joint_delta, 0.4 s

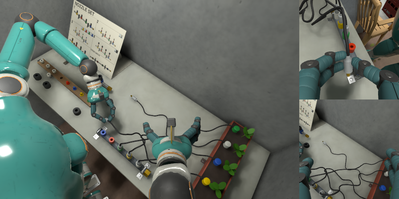R joints 72 84 -11 132 97 -68 102, 432 -145 391, 57 58 -58, 80 -56 22, 126, tips 0 -75 146, 12 74 147, -12 74 147. L joints 76 88 -72 137 118 -37 43, 310 104 126, -10 -72 -69, -99 8 6, 9, tips 0 12 143, 12 -12 145, -12 -15 146. Torso joints 445. Base. Camera 237 -269 850, 35 42 -84, 84 -55 7

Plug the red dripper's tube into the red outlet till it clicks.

L336443589451702541202491t500475486i500519491m500522490
